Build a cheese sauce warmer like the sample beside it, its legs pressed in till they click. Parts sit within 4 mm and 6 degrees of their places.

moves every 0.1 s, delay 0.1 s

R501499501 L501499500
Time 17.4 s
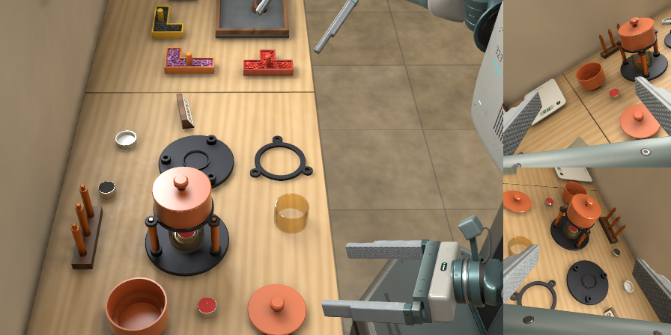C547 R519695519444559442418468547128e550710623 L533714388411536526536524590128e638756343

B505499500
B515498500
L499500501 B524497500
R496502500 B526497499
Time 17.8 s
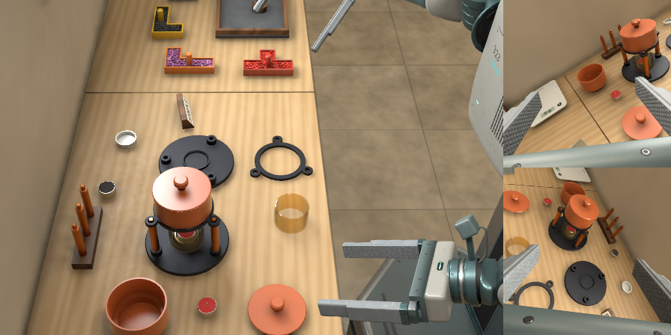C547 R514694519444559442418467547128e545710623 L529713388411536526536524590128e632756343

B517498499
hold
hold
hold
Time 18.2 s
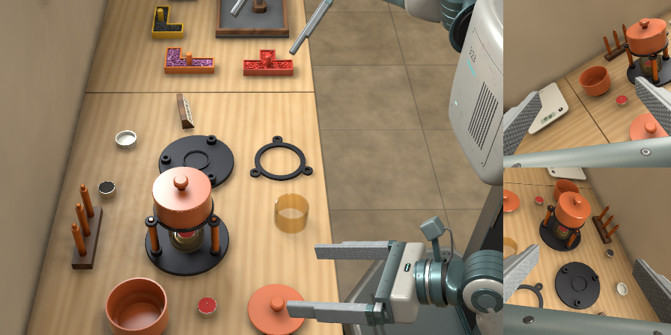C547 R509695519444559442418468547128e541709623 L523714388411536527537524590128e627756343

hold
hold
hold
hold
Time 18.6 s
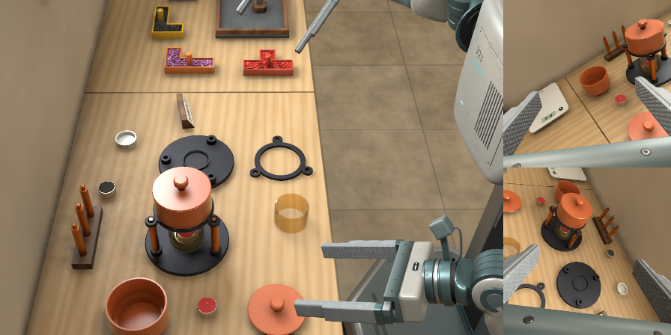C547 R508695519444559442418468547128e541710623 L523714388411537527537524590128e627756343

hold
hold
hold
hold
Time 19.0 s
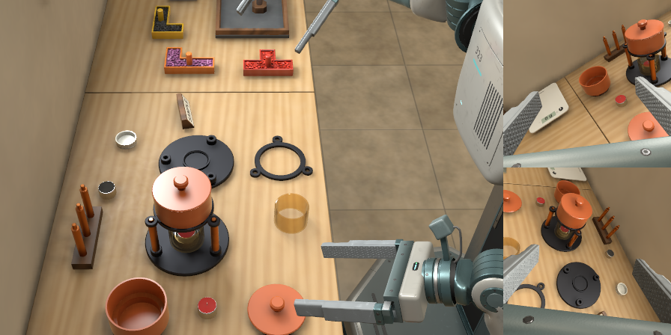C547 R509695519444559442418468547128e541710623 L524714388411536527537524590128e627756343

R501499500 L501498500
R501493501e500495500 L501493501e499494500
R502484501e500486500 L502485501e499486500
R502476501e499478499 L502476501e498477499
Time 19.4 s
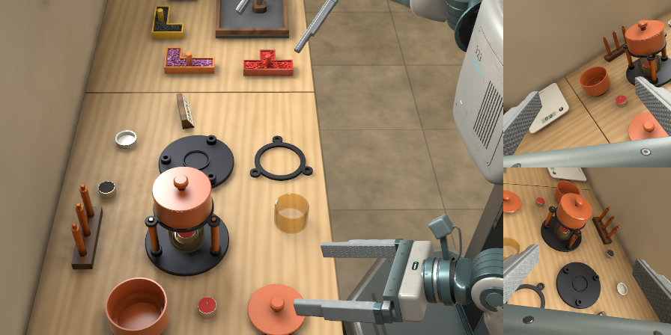C547 R509693519444559442418468547128e541708623 L523712388411536527537524590128e627754343

R502471501e498474498 L502471500e498472498
R501472500e499474498 L501471500e498472499
R501477500e501478500 L500477500e501477502
R501486500e502486501 L501486501e501486503
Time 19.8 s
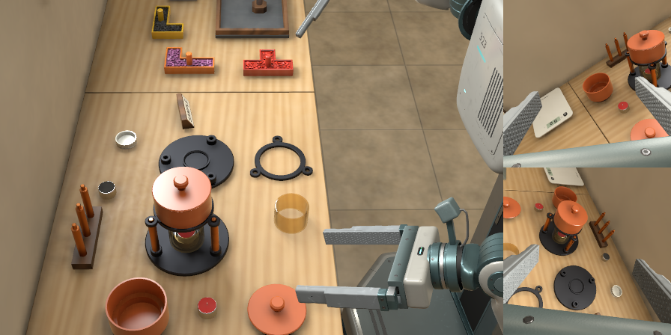C547 R509684519444559442418468547128e540699622 L523703388411536527537524590128e627745342

L501494501
R501498501
hold
hold
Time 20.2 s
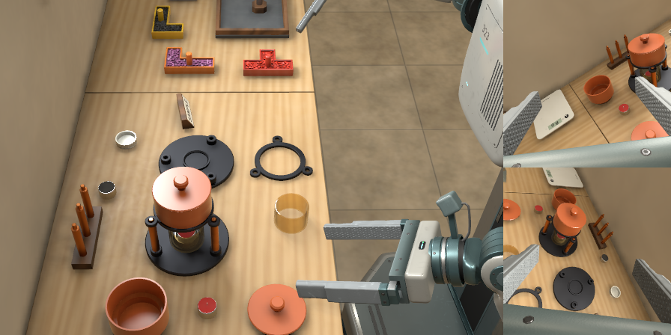C547 R509682519444559442418468547128e541697623 L523701388411536527537524590128e627744343

hold
hold
R494506501500500500460
R486515502500501500460
R474527503500504498467
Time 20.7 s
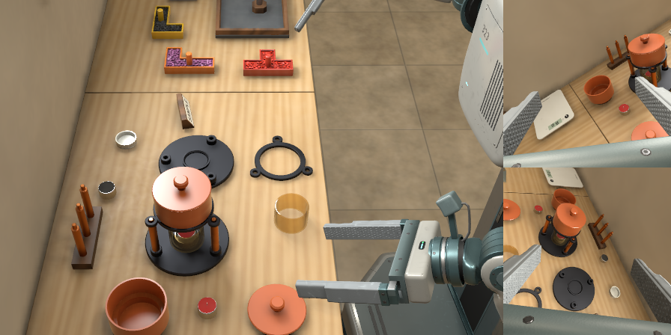C547 R508683519444559442418468547092e541699623 L523701388411536527537524590128e627744343

R465535504500507497500
R458542506501512495500
R455546507501516494500
R454548507501518493500
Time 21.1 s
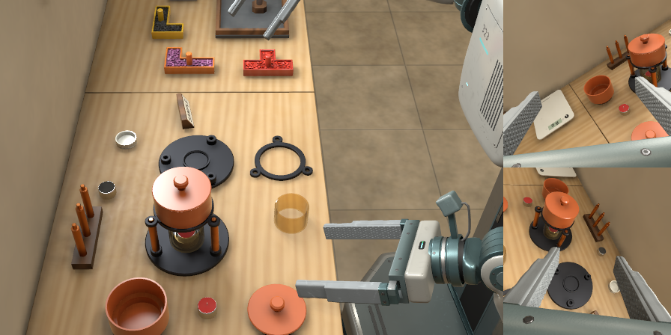C547 R495696521442562447421471554074e542708621 L523701388411536527537524590128e627744343

R453549507500519493500
R453549507500519492500
R453549507499520492500
R453548507499520492500
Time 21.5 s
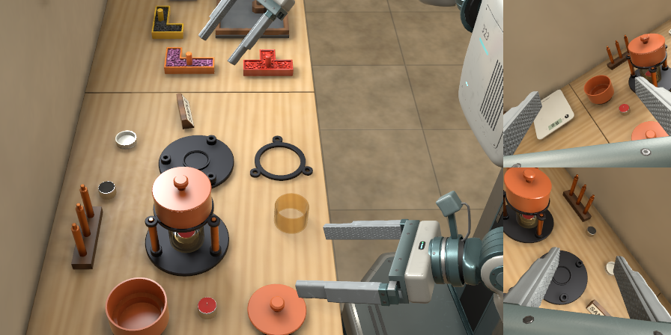C547 R479713523438568461432478570074e540716616 L523701388411536527537524590128e627744343

R453548507499520493500
R454548507498519493500
R454549507498519493500
R454548507497520493500
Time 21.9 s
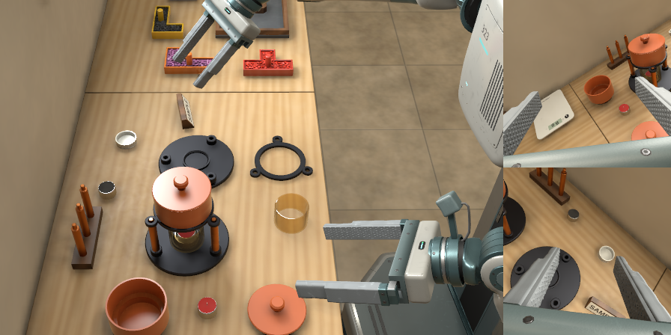C547 R462729525437573473448486584074e537723608 L523701388411536527536524590128e627744343

R454548506497520493500
R454548506496520494500
R455548506496519494500
R456549506496519494500
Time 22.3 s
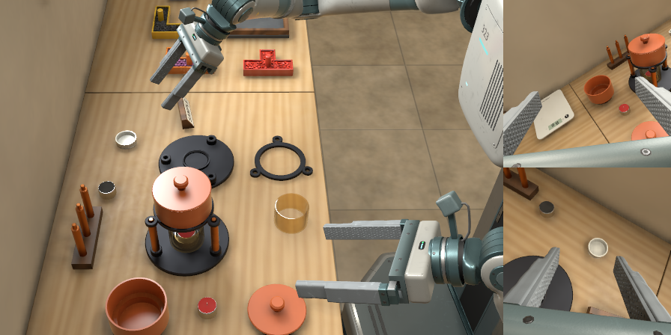C547 R446746527439578485467493594074e534730598 L523701388411536527536524590128e627744343

R457548506496518495500
R461546505496514496500
R467541503497510498500
R476532502498506499500
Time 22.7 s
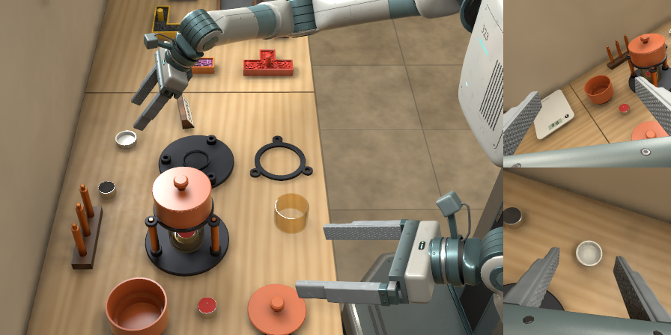C547 R432763529442581492485499599074e531734588 L523701388411537527536524590128e627744343

R484523501
R492512501
hold
R500500500
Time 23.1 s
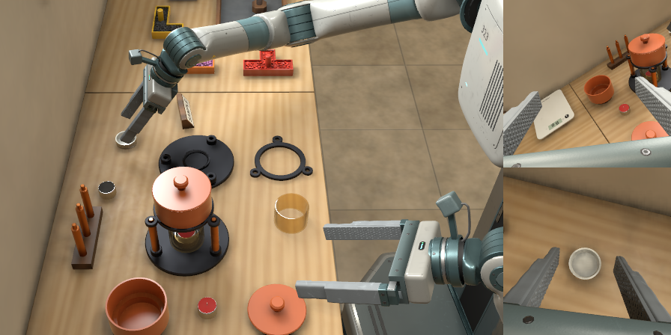C547 R426771529443582494489500599074e531735584 L523701388411536527537524590128e627744343

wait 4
R501498501
hold
hold
R500504501
R498510501
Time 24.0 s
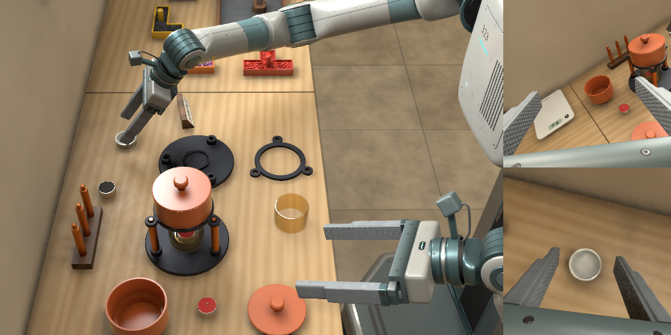C547 R426771529443582494489500599074e531735584 L523701388411536527537524590128e627744343

R497515501
R496515500
R497512500
R498509501
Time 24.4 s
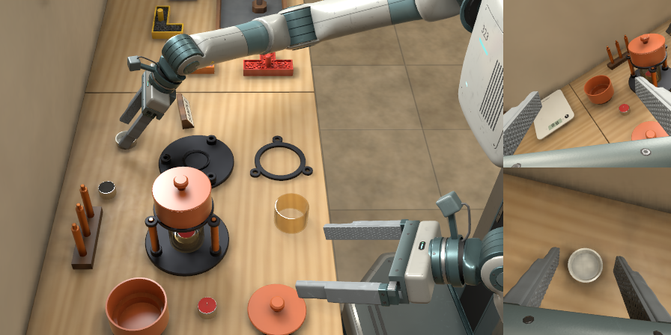C547 R425776529443582494489500599074e531737583 L523701388411536527537524590128e627744343

hold
hold
hold
R501499501500500500472
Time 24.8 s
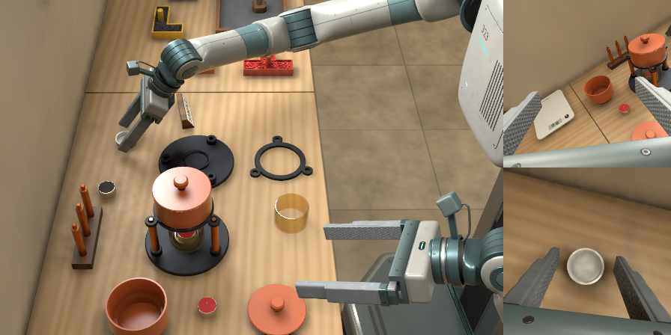C547 R424778529443582494489500599074e531737583 L523701388411536527537524590128e627744343

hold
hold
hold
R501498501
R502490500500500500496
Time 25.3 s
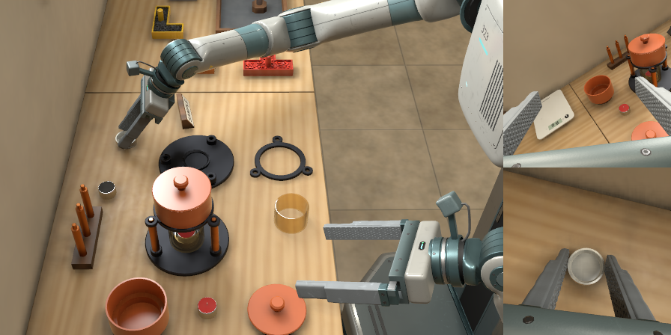C547 R424778529443582494489500599049e531737583 L523701388411536527537524590128e627744343

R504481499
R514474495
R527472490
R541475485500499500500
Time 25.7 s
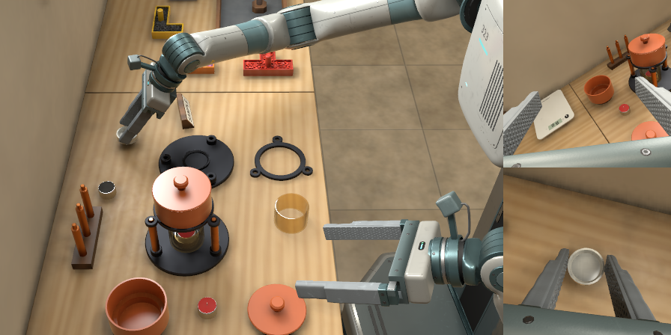C547 R428771527442582494489500599050e531736584 L523701388411536527537524590128e627744343

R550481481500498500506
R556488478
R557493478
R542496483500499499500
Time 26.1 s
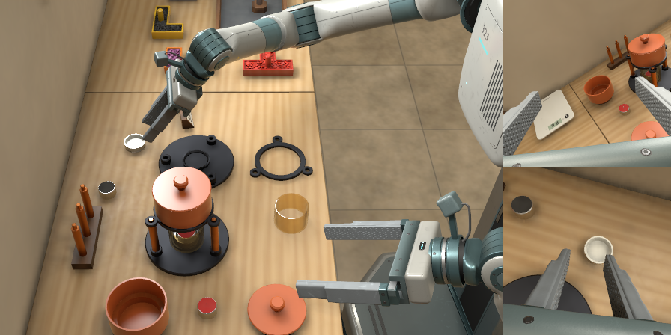C547 R446766520442581493488500599046e535739588 L523701388411536527537524590128e627744343

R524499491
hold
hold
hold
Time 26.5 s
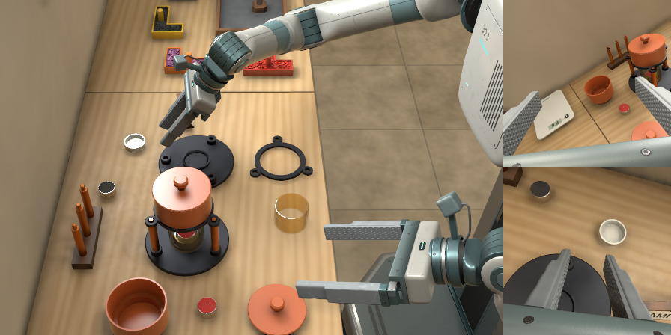C547 R451765518443582493487500599046e536740588 L523701388411536527537524590128e627744343

R500499502500500500528
R493499505
R484499509
R472501514
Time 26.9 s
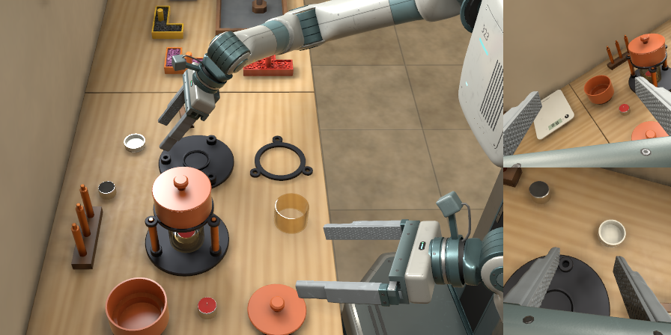C547 R449766519443582493487500599074e535739588 L523701388411536527537524590128e627744343

R465503518
R462507518
R465511517
R474513512
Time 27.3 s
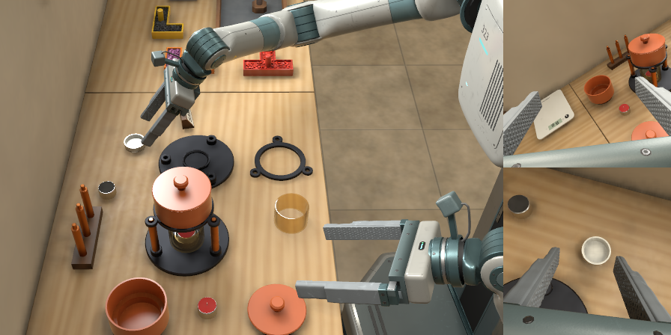C547 R437768525443582493487500599074e533737587 L523701388411536527536524590128e627744343

R483512507
R492508503
hold
hold
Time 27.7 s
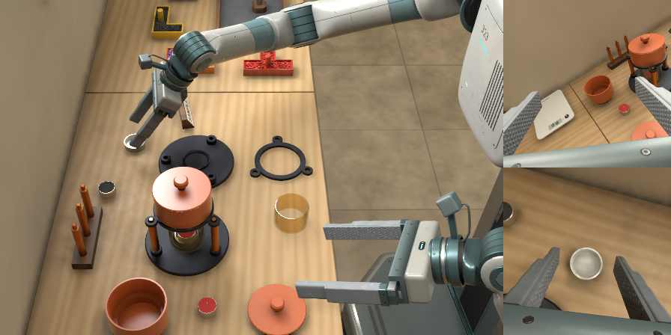C547 R432771526443582493487500599074e533737586 L523701388411536527537524590128e627744343

hold
R499505501500501500500
R496511501
R495515501
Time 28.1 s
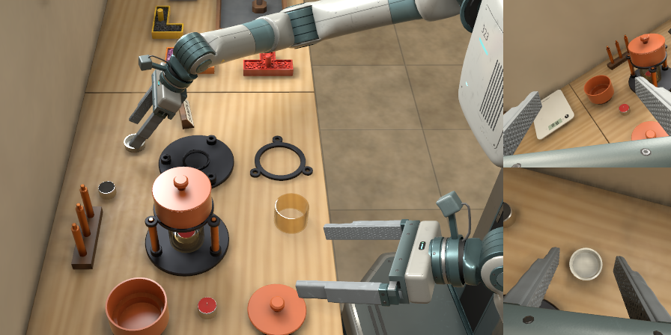C547 R431773526443582493488500599074e533737586 L523701388411536527537524590128e627744343

R495515501
R497512501
R499508500499500500500
R500504500
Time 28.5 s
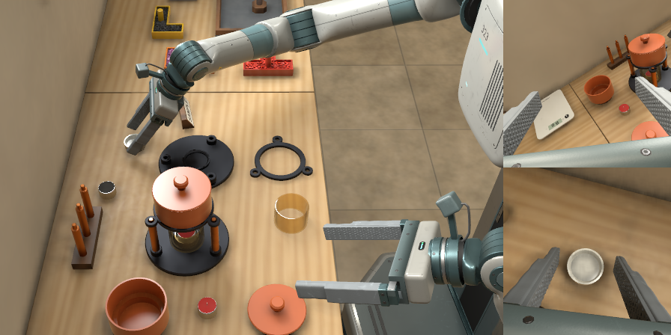C547 R430778526443582493488500599074e533739584 L523701388411536527537524590128e627744343

hold
hold
hold
R501499501500500500472
hold
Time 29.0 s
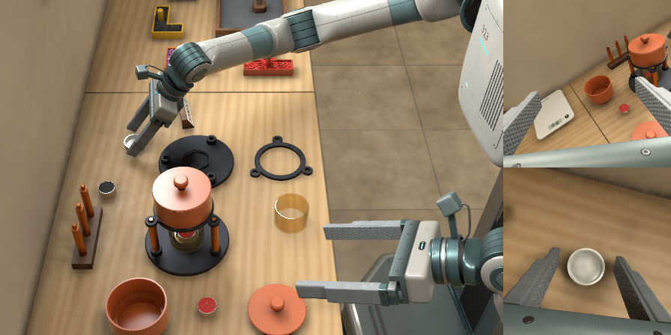C547 R430778526443582493488500599074e533739584 L523701388411536527537524590128e627744343

hold
hold
R501493501
R502484501500500500496
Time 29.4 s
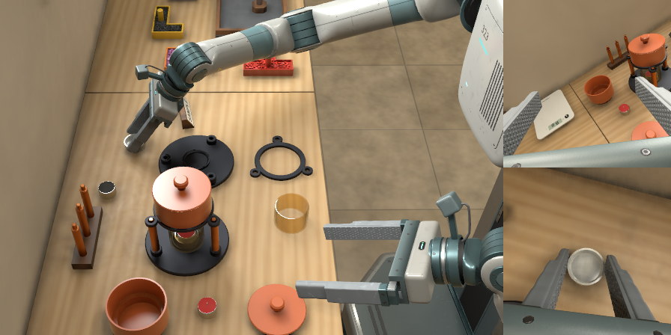C547 R430778526443582493488500599049e533739584 L523701388411536527537524590128e627744343

R510475497
R524470491
R539471485500499500500
R551477481
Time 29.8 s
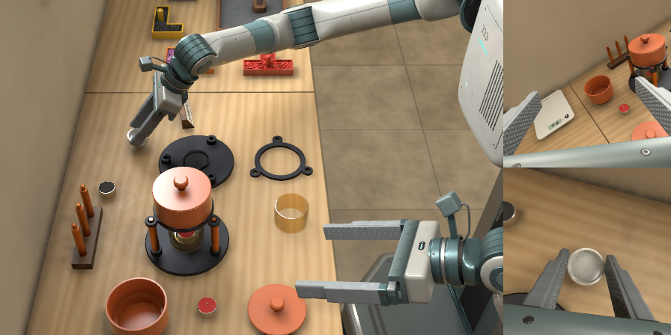C547 R436769523443582493488500599049e533737586 L523701388411536527537524590128e627744343

R558485478500499500500
R562492477500499500500
R560498477
R554503480500499499500
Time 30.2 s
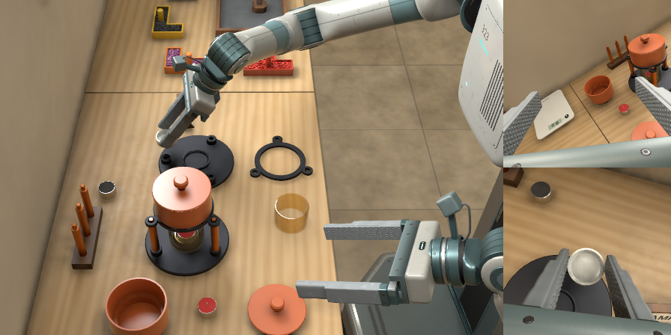C547 R456766516442581492487500599049e537741589 L523701388411536527537524590128e627744343

R542509484500499499500
R528513490
R515513495
R507508498
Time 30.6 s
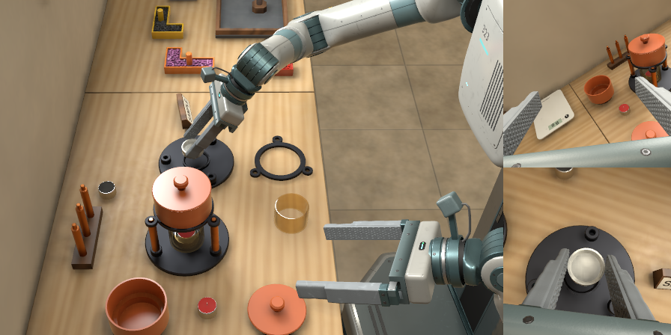C547 R467769511443582492486500599049e539746588 L523701388411536527537524590128e627744343

hold
hold
hold
R501506501
R501513502
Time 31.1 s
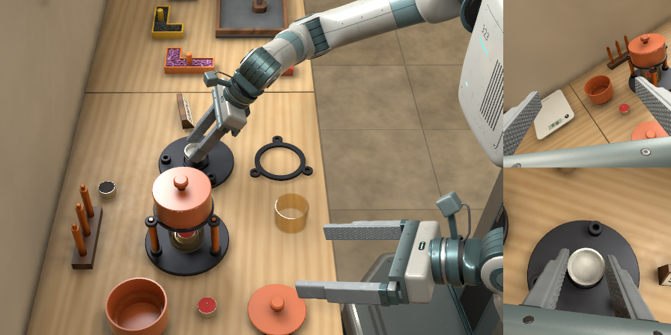C547 R467770511443582492486500599049e540746588 L523701388411536527537524590128e627744343

R501516502
R501513502
R501508501
hold
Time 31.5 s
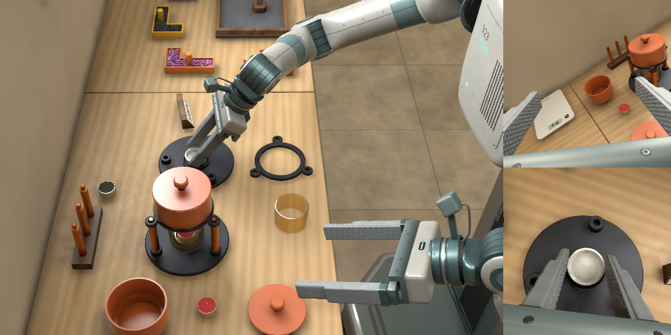C547 R467775511443582492486500599049e542748589 L523701388411536527537524590128e627744343

hold
hold
R501501500500500500515 L498490503500499500460
L494483505500498499460
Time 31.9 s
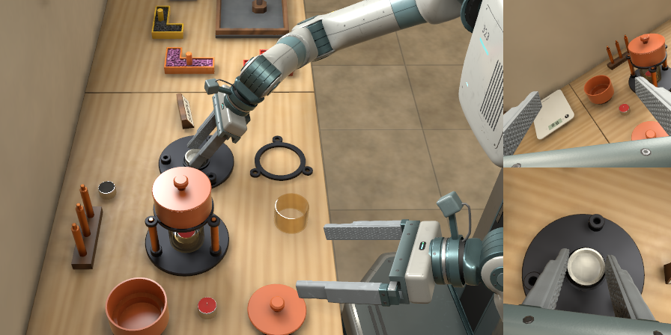C547 R467776511443582492486500599051e542748589 L523701388411536526536524590120e627743343

L482489512500496496460
R501498502 L471504519500492493472
R503489503 L463523524501488490500e443488506
R503479507 L461536525501485488500e435502519
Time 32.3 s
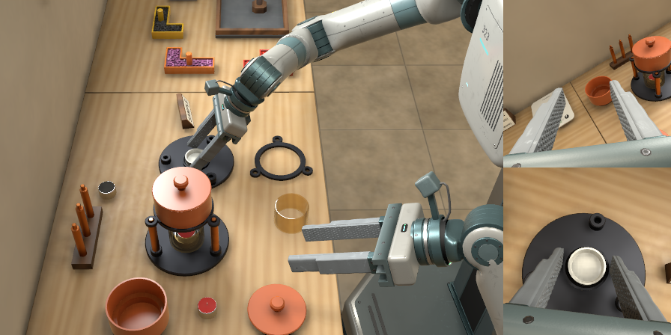C547 R468775511443582492486500599064e542748589 L515701393412543519531521593062e614735340

R500472519 L462545525502483487500
R496470532500501500500 L464548524502482487500
R490470546500502500500 L466550524503482486500
R486472553500503500500 L468551525504483486500e451508532
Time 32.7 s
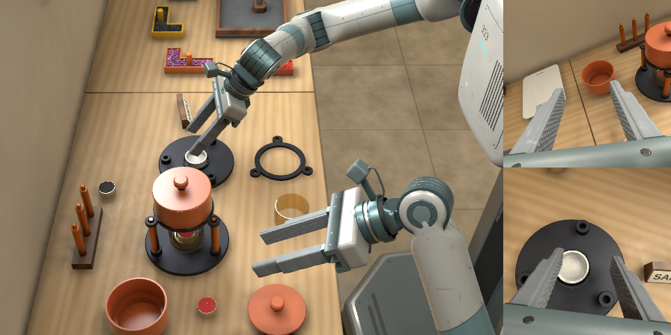C547 R466766520443582492487500599064e541743595 L501718401417556503514515598062e592740351

R483476557500503500500 L469553523505483486500e460495521
R481478558500503500500 L470554521505482487500e465486513
R480480559500503500500 L472556519505482487500e468484512
R480480559500503500500 L474558517506482487500e470484512
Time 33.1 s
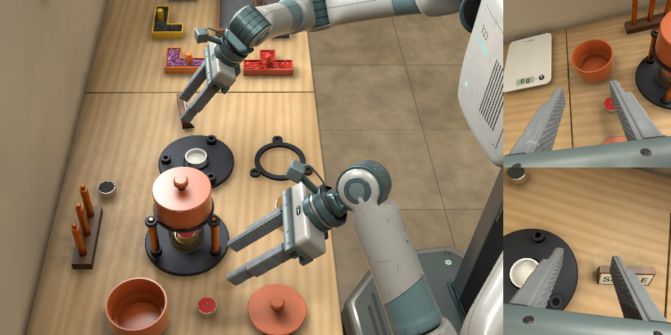C547 R460758539443582494490500600064e544736607 L490737409428569491495508600062e579738358

R480481559500503500500 L477560515507483488500e474484510
R481482557500503500500 L480561512508484489500e478487510
R482483553500503500500 L485558508507486491500e485497511
R484485546 L489552505506490493500
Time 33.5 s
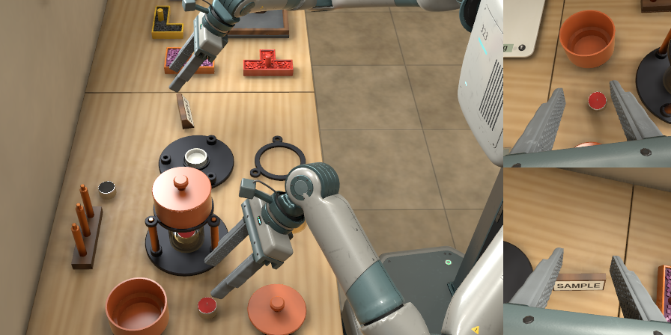C547 R454753557443582496493500600064e547730615 L483755413440578484478503597062e573734361

R488488535 L494541503504494496500
R492491525500501501500 L497529501
R496494514 L499516500
hold
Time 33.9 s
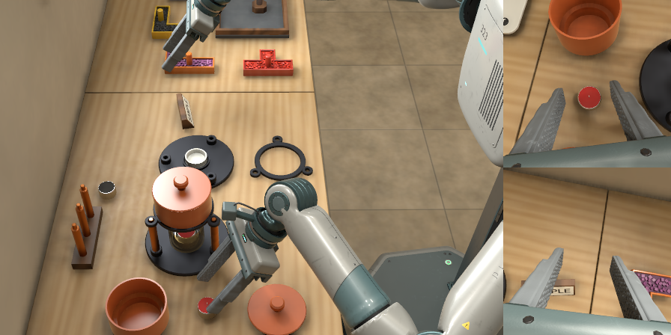C547 R449750569442582497495500600064e550726621 L480769414445582483470500596062e572737364

hold
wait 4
L502498500
R502499498
L502498499
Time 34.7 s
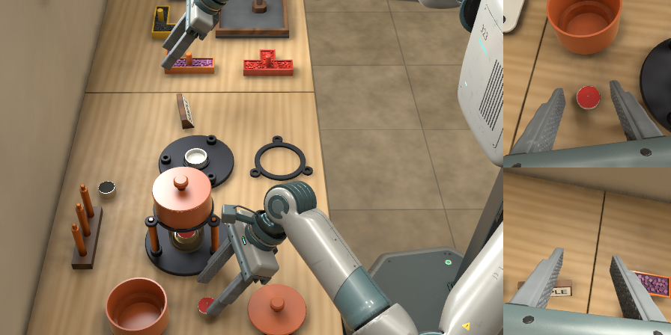C547 R449750570442582497495500600064e550726621 L480770414445582483471500596062e572737364

hold
hold
hold
L499506499
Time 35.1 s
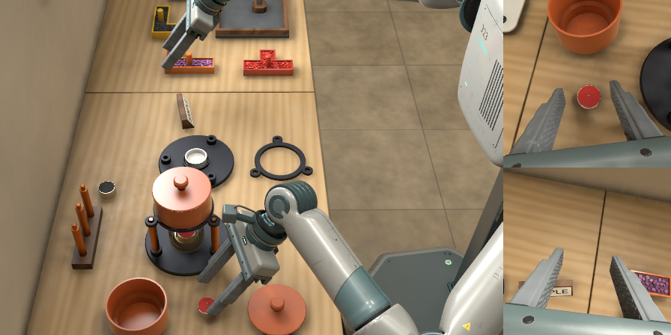C547 R449750569442582497495500600064e550726621 L480769414445582483471500596062e572737364

L497513499
L496518499
L496517498500500500500
R501498500 L497513498
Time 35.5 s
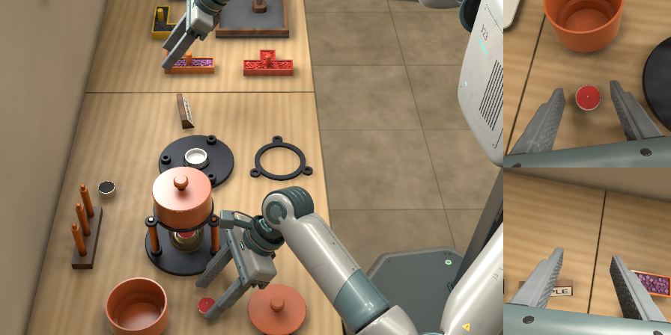C547 R449750569442582497495500600064e550726621 L479775414445582483470500596062e573739365

L499509499
L500505500
hold
hold
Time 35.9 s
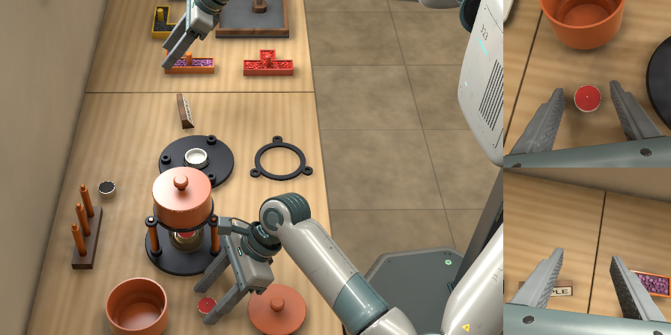C547 R449749569442582497495500600064e550726621 L478777414445582483471500596062e573740365

hold
L501499499500500500474
hold
hold
L501499499500500500497
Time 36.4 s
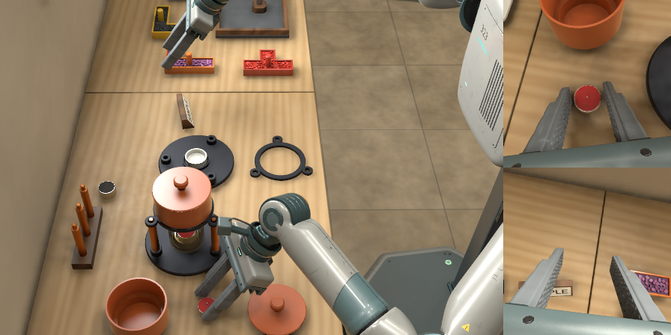C547 R449749570442582497495500600064e550726621 L478777413445582483471500596037e573740365

L501493500
L501482500
L502468502
L504454505500502500500
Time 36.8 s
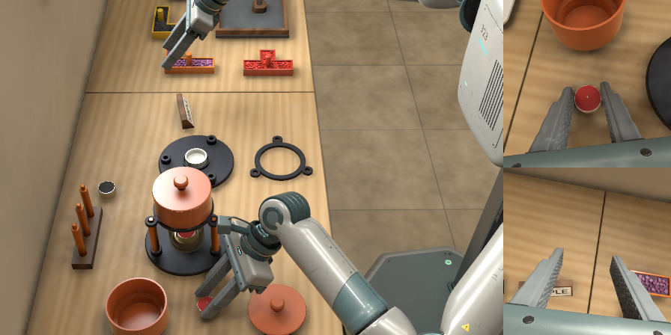C547 R449749569442582497495500600064e550726621 L478774413445582483471500596037e572738365

L508445513500504500500e482475499
L514442523500507500500e479465496
L521449535500509500500e477460497
L528461546500510500500e477462500
